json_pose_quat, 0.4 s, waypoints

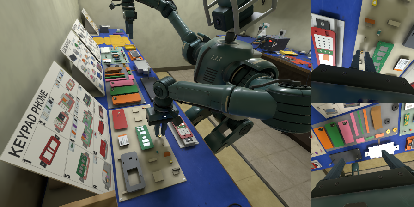R 433 -348 280, 0 0 -100, 0 -100 0, 110. L 415 211 31, 0 0 -100, 100 1 0, 15. Base. Camera 580 596 480, -27 -76 -59, -95 30 5
{"right": {"position": [0.433, -0.348, 0.280], "rotation": [0.000, -1.000, 0.000, 0.000], "gripper": 0.110}, "left": {"position": [0.415, 0.211, 0.031], "rotation": [0.003, 0.704, 0.710, 0.000], "gripper": 0.015}, "base": [0.000, 0.000, 0.000]}

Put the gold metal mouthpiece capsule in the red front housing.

{"left": {"position": [0.414, 0.210, 0.020], "rotation": [0.006, 0.702, 0.712, 0.003]}}
